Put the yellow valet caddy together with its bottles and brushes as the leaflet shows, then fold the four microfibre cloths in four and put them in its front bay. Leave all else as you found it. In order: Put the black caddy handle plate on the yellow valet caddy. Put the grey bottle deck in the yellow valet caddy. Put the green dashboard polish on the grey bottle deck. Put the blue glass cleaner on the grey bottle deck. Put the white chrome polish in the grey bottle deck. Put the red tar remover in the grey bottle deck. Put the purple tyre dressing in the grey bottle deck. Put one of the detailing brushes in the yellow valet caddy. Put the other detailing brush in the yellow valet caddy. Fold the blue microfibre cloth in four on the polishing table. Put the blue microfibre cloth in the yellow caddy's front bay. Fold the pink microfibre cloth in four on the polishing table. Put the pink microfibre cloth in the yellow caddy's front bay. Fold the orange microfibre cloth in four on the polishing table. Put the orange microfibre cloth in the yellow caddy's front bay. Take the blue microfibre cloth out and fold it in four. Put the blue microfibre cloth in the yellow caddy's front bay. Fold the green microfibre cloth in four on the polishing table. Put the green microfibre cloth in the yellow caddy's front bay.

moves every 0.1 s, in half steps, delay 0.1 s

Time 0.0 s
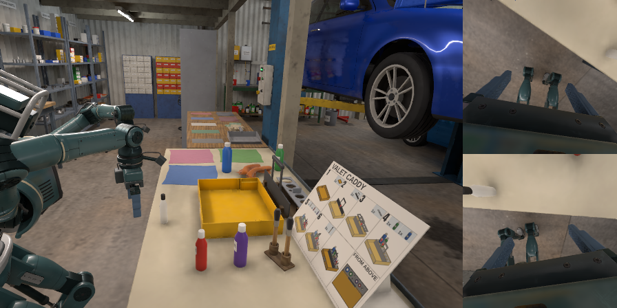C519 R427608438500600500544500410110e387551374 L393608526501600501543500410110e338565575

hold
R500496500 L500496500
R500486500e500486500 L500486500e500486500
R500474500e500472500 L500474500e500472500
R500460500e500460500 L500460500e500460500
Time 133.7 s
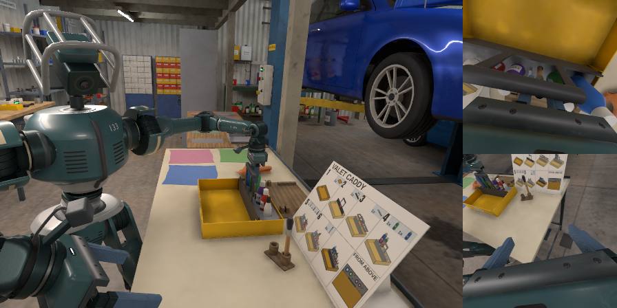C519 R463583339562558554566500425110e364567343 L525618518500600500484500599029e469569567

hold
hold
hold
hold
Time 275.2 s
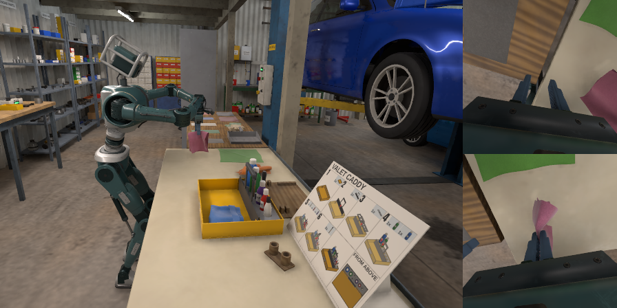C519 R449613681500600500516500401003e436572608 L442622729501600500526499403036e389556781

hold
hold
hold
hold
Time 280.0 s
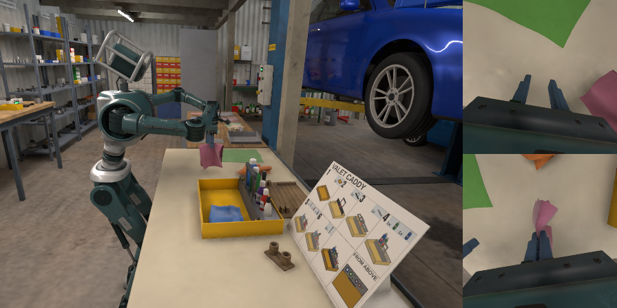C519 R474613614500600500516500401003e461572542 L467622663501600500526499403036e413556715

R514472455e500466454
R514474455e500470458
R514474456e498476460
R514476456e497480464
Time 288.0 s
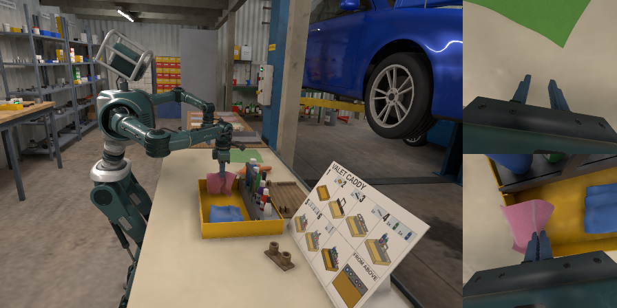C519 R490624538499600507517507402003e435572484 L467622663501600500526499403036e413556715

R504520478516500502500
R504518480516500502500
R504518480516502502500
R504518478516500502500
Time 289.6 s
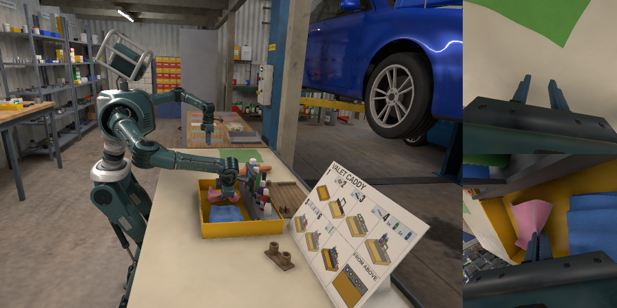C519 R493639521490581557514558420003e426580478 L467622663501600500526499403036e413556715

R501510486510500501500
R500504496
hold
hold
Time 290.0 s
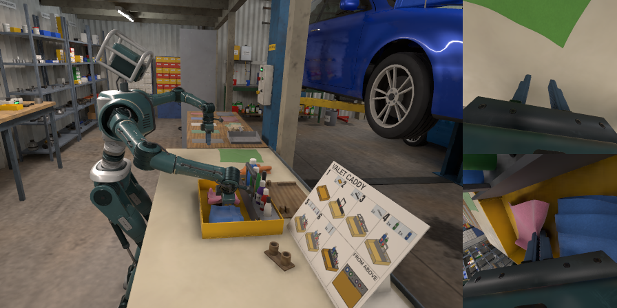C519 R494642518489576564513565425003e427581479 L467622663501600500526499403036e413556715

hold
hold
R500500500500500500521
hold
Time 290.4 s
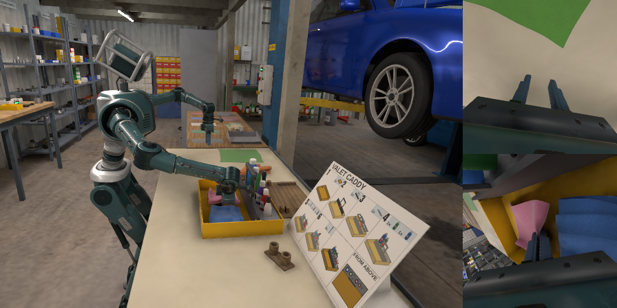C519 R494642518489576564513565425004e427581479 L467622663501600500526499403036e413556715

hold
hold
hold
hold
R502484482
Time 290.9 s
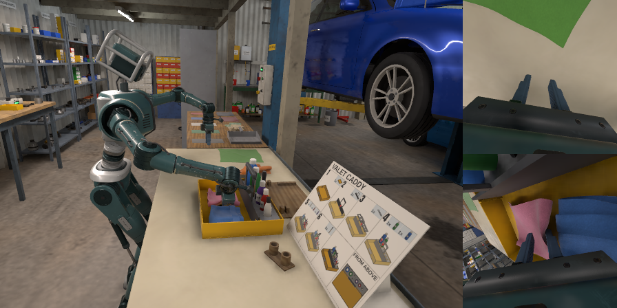C519 R494642518489576564513565425024e427581479 L467622663501600500526499403036e413556715

R507468465
R508458459494502501500
R507456465490502499500
R505452467486500497500
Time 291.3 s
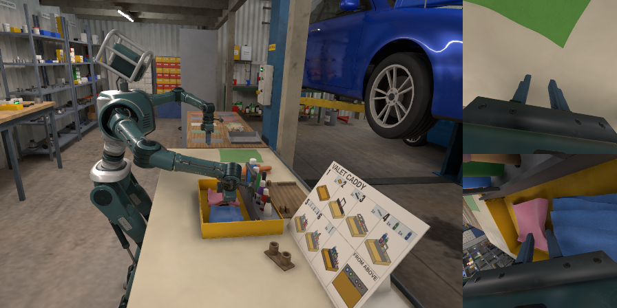C519 R495635512489578562513563423024e427579479 L467622663501600500526499403036e413556715

R503450472484500498500
R495454490476500496500
R487460509469500495500
R482462518467500495500
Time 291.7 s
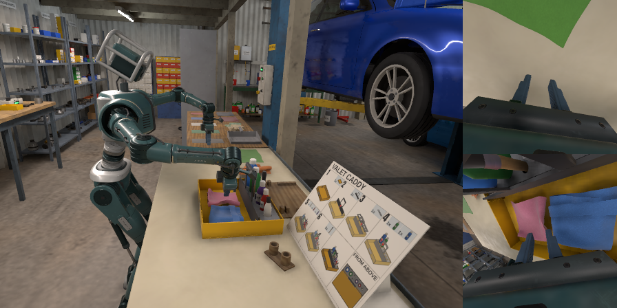C519 R495625508491586550514550415024e425575477 L467622663501600500526500403036e413556715

R482462520467500495500
R484464524469500495500
R485468532471500495500
R484472540476500496500
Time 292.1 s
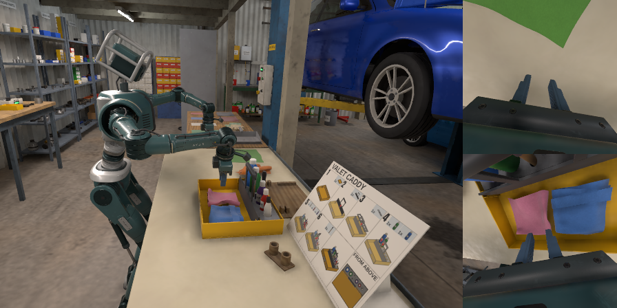C519 R491618512495596528515529405024e422570474 L467622663501600500526499403036e413556715

R484476544478500498500
R486476545478500498500
R486476545478500496500e526486516
R486474545478498496500
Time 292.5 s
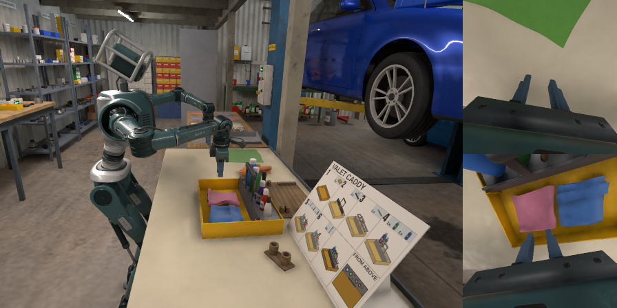C519 R488612521498599511516512402024e425569476 L467622663501600500526500403036e413556715

R486476542480498498500
R490484527488500499500
R497494510
hold
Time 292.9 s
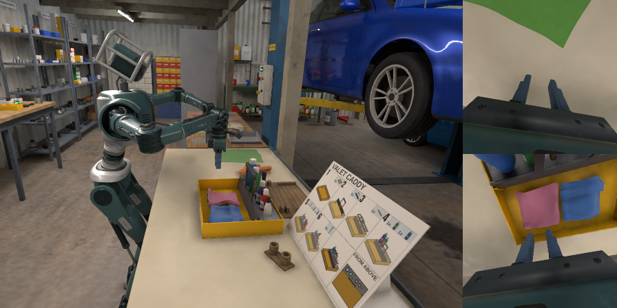C519 R486608528500600500516500401024e430567480 L467622663501600500526499403036e413556715

hold
hold
R497498528500500498512 L514496497502502496500
R493496557502500496500 L529492493501504492500
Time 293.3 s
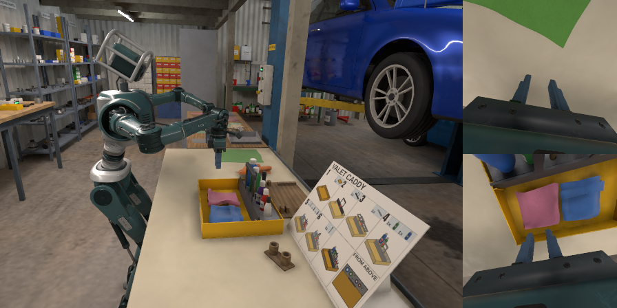C519 R486608528500600500516500401024e430567480 L467622663501600500526500403036e413556715

R493496573501498494500 L537490490501504490500
R495496571501498494500 L537492490503504490500
R495496571501500494500 L535492491503504490500
R495494571501500494500 L535490491503504490500
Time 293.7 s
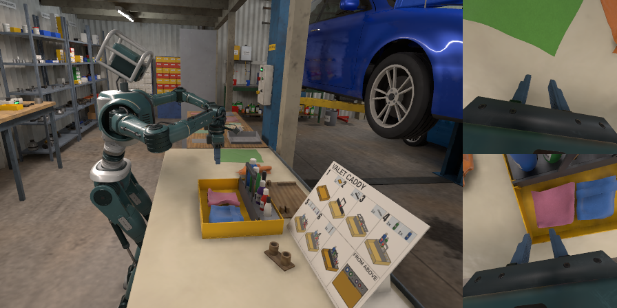C519 R485607543504600501517500401036e436567484 L474620661508600501523499403036e416555712

R495494571501500494500e533492535 L537490490503504490500
R495494571 L537490488503504490500
R496496569501498494500 L535490491501504490500
R502496568501498492500 L535490491501504490500
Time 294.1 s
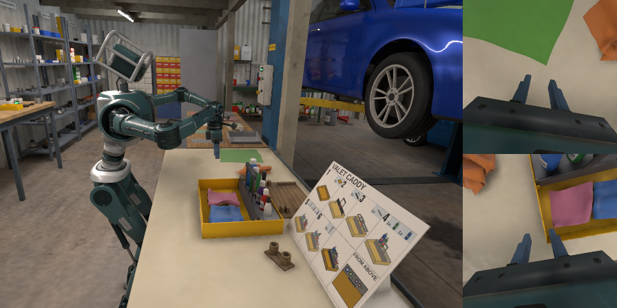C519 R484606558508600501517500401036e443566492 L482618659515599503520500402036e419555709

R516500565501498490500 L535492491503504490500
R532502561503498488500 L537492490503504490500
R540504561503496488500 L537490490503504490500
R542502560503496488500 L535490489503504490500
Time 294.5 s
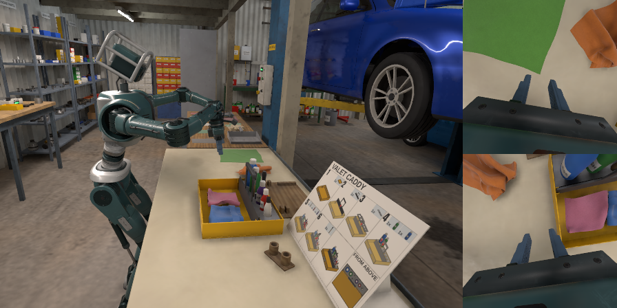C519 R488606571516599503518500402036e449566501 L489616657522597504517500402036e422555706

R540502563501496486500 L535490491503504490500
R540502561503498486500 L535490491503506492500
R542502558503498486500 L535488491503506492500e514490481
R545504554503496486500 L535488489503506492500
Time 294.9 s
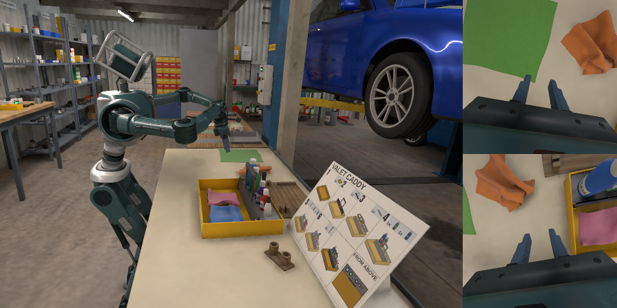C519 R497607584524597504520499402036e455566512 L497614655529596505514501401036e425554702

R554508541501494486500 L533488489503506490500
R563514530501494486500e512500537 L533490489503506490500
R567516524501494486500e509498533 L535488491503506490500
R564514522501494486500 L533488491503506492500
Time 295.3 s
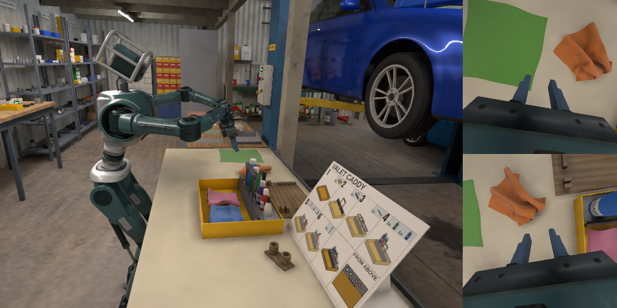C519 R508609592533594506524498403036e458567521 L504612652535593506510503400036e428553698

R542508514501496490500 L522492494
hold
hold
hold
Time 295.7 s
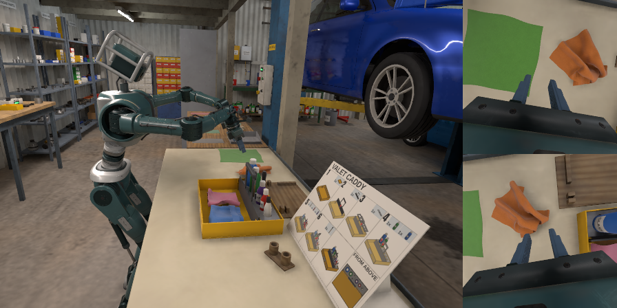C519 R516610594538592507526496404036e459567525 L507610651538592506508504400036e429553696

hold
L500500500
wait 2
L515516491500508496497
L532530479499516494497
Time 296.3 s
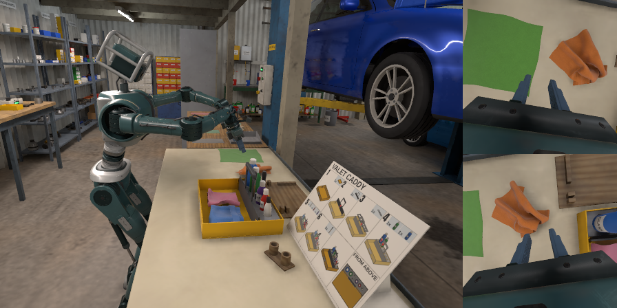C519 R515610594538592507526496404036e459567525 L507610651538592506507503400036e429553696

L540540474497520494500
L542538476497520492500
L540538476497520492500
L538538476497520492500
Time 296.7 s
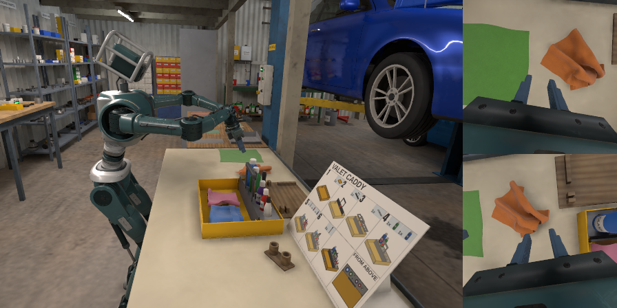C519 R515610594538592507526496403036e459567525 L516618646543590499493502400033e433558692

L540538476497520492500
L540536476497520492500
L540536474497518492500
L538538474497518494500
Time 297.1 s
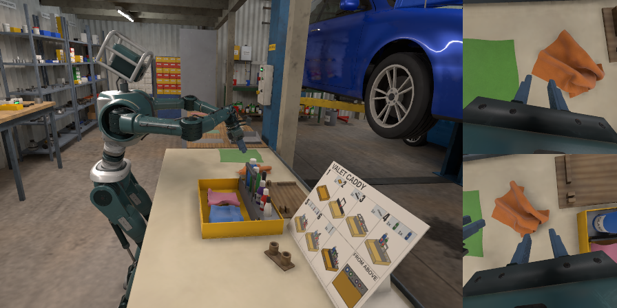C519 R515610594538592507526496403036e459567525 L524626641546588491479501402033e436565687

L530544481498514496500
L523550490
L518554494500502498500
L514552495
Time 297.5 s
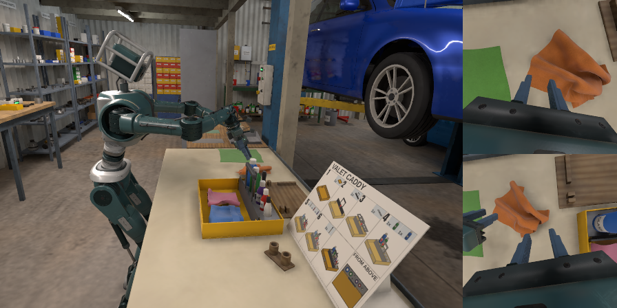C519 R515610594538592507526496404036e459567525 L530636637547587486471500404033e438572679

L508532497
L502512500
hold
hold
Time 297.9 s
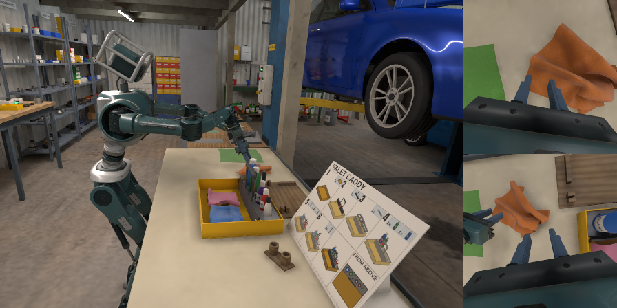C519 R515610594538592507526496404036e459567525 L531642637548587486471501404033e439577675

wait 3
L502498502
hold
L500498500
hold
hold
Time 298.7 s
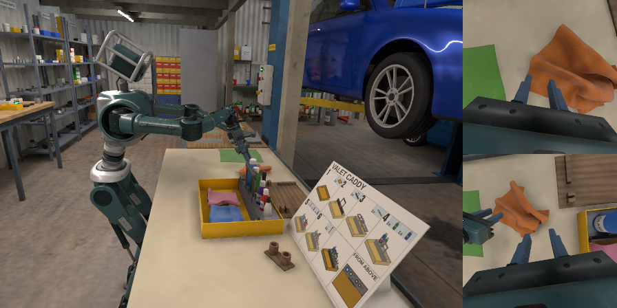C519 R515610594538592507526497404036e459567525 L531641637548587486471501404033e439577675

L500506500
L500512500
L500516500
L500516500
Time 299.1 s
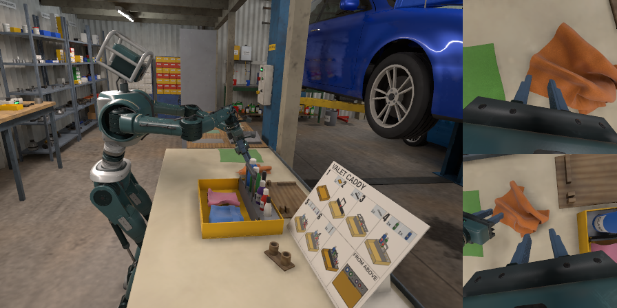C519 R515610594538592507526497404036e459567525 L531643637548587486471501404033e439577675

L498516498498500500500
L498514498
L500508500
hold
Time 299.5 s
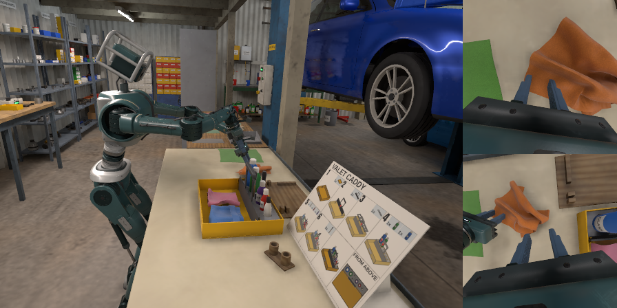C519 R515610594538592507526496404036e459567525 L531646637548587485471500404033e439579675

hold
hold
L500502500
L500504500
L500506500
hold
L500506500
hold
L500508500
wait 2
L500508500500500500497
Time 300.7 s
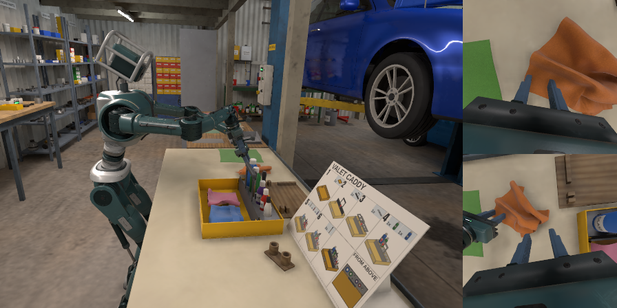C519 R515610594538592507526496404036e459567525 L531646637548586486471500404033e439580674

hold
L498508500500500502497
hold
L498508498498500502497
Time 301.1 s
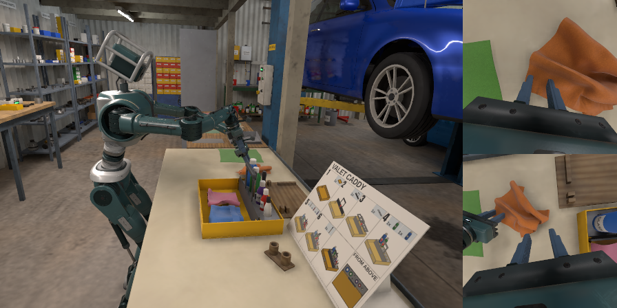C519 R515610594538592507526496404036e459567525 L531646637549586486471501404028e439580674

hold
L498508500500500502497
hold
L498508498500500502497
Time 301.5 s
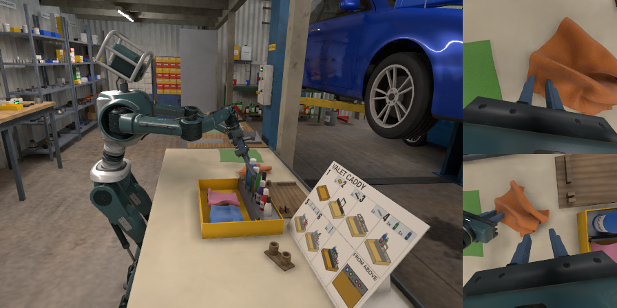C519 R515610594538592507526496404036e459567525 L531646637548586486471500404022e439580674

hold
L498508498498500500497
hold
L498508500500500502497
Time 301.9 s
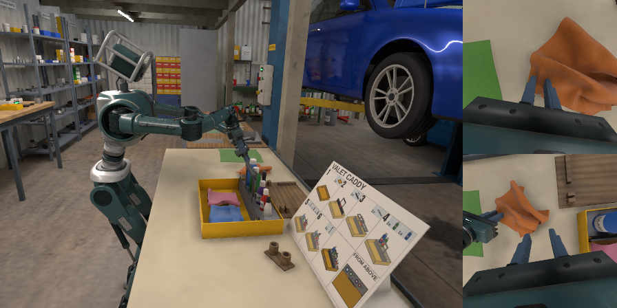C519 R515610594538592507526497404036e459567525 L531646637548586486471500404017e439580674

hold
L498508500500500502497
hold
L498508498500500502497
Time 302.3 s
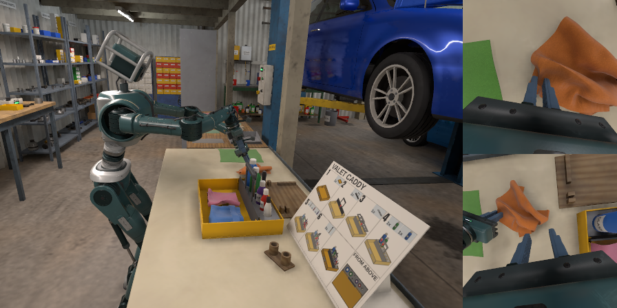C519 R515610594538592507526497404036e459567525 L531646637548586486471500404012e439580674

hold
L498508498500500502497
hold
hold
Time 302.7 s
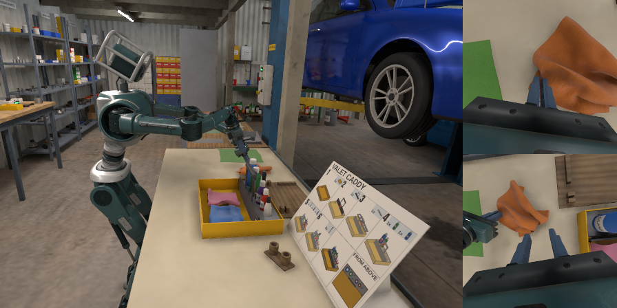C519 R515610594538592507526496404036e459567525 L531646637548586486471500404004e439580674

hold
hold
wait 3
R487494491502490496524 L498504500
R472486481505480493500 L498498500
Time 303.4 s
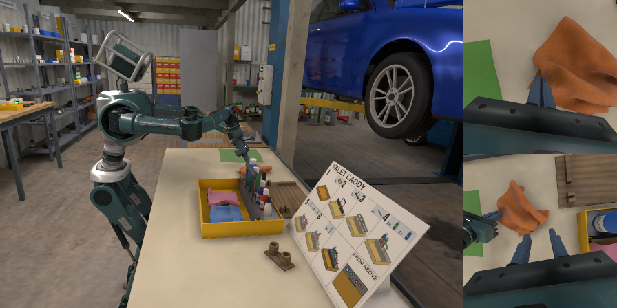C519 R515610594538592507526496404036e459567525 L531646637548587486471500404003e439580674

R463484473507476491500 L498494500
R464482475509474489500 L500490500
R464482477509474489500 L500488502
R464482475507476491500 L498482502
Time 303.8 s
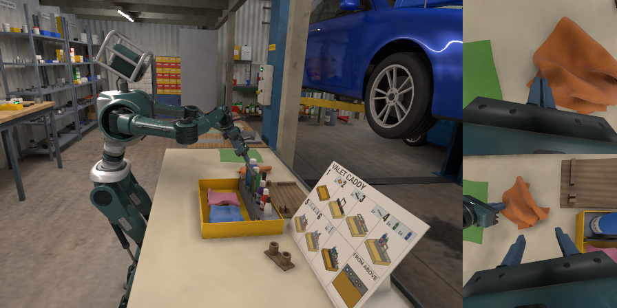C519 R509607590542589518541498409060e455568512 L531645637548587486471500404003e439579675

R464484475507476491500 L494466501500498504500
R464484477507474491500 L490446499
R464488483509476491500 L488434497501498506500
R465492489511478489500 L488434497501498506500
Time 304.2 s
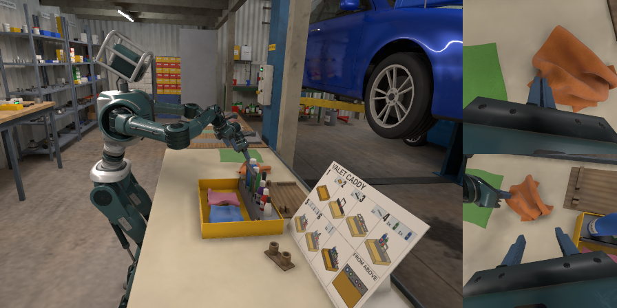C519 R501603585544584530557500418060e449569500 L530638637546588486472500404003e439575677

R466500499513478489500 L488436497501496506500
R466504505513478489500 L488436497501496506500
R465508509515478489500 L486436497503498506500
R467508509515478489500 L484438500503498506500
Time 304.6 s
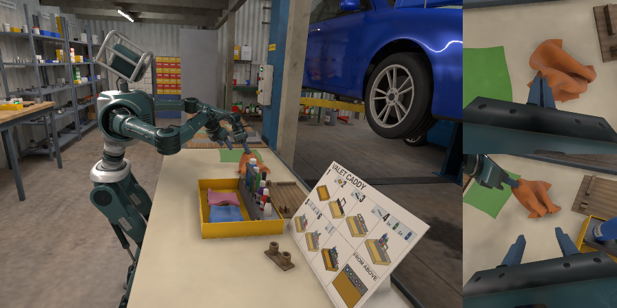C519 R494603584545577544569501428060e442572491 L527624636543589488474499403003e439567679

R467508509515478489500 L480438498501496506500
R467506509515478489500e467506467 L478438498501496506500
R465506509515478489500 L476438496501496506500
R465506507515480489500 L476438496501496506500
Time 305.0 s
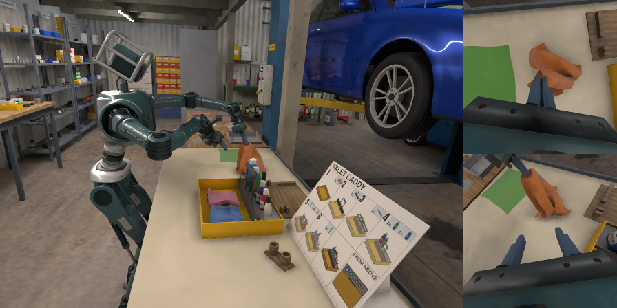C519 R487604586543568559580502440060e435574484 L523611636540591490477499403003e438559681

R467508509515480489500 L476440496503496506500
R469510513515478489500 L476438496503496506500
R473514517515476491500 L476438496501496506500
R476516520516476495500 L476438498501496506500
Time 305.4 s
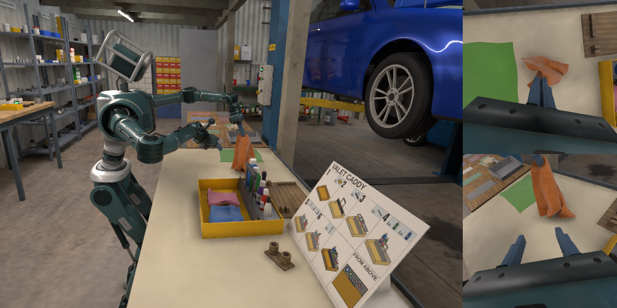C519 R479606589539558572588500453060e429576480 L518598635537593492480500402003e436552682

R480516520516478495500 L474440498501496506500
R480516518516480495500 L472440497501496506500
R487510511510486495500 L468442497501496508500
R496502504504494498500 L466444499503496510500
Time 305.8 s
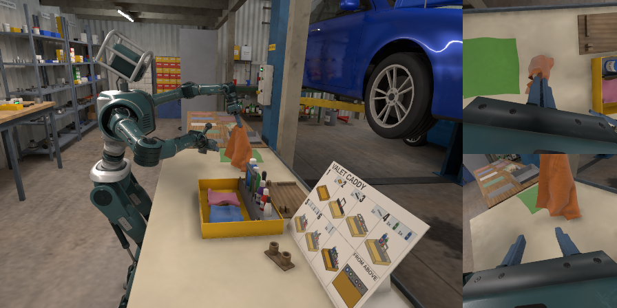C519 R475609593528547583595500468060e427578479 L513586635533594493483499402003e434545682

L464446499503494510500
L462444500501494508500
L462444500501494508500
L462444502501494510500
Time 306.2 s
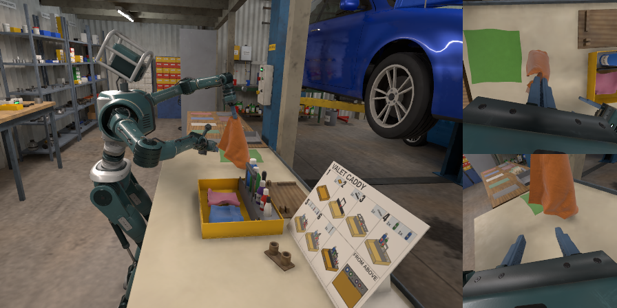C519 R474609593526545585595500470060e427579479 L505574635527596496486499401003e432539682

L462444498501494510500
L462444498501494510500
L460446500501494512500
L458448500501494514500e487466487
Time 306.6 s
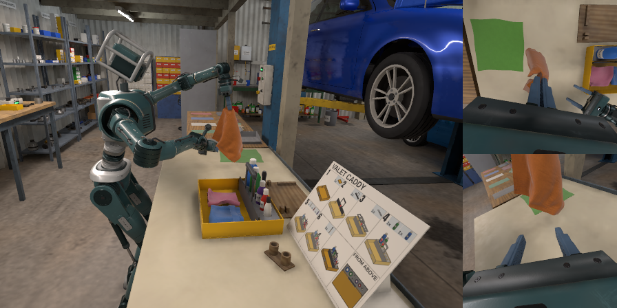C519 R474609593526546585595500470060e427579479 L497562635521598498491499400003e430532681

L456450500501492514500
L456454500501492514500
L472470501501496510500
L490488501
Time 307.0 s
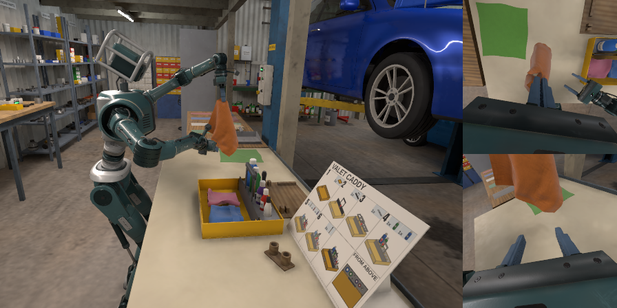C519 R474609593526546585595500470060e427579479 L488552635512599499496500400003e427526679

L500500500500500502500
hold
hold
hold
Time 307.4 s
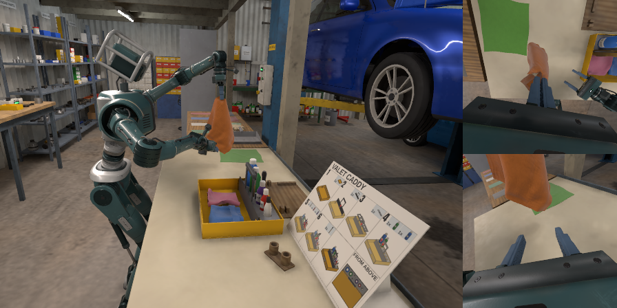C519 R474609593526546585595500470060e427579479 L486550635510600499497500400003e427525678

hold
hold
hold
hold
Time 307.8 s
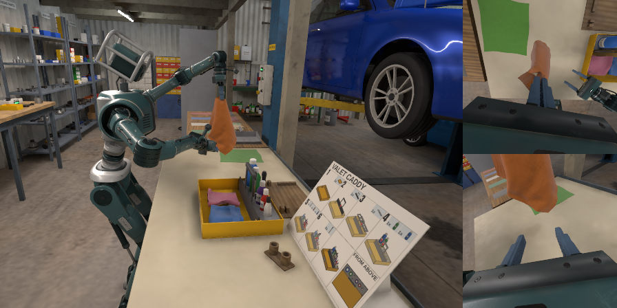C519 R474609593526546585595500470060e427579479 L486550635510600499497500400003e427526678

hold
hold
hold
hold
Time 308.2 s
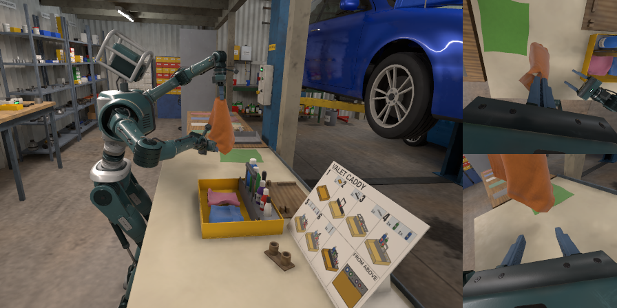C519 R474609593526546585595500470060e427579479 L486550635510600499496500400003e427526678

hold
hold
hold
hold
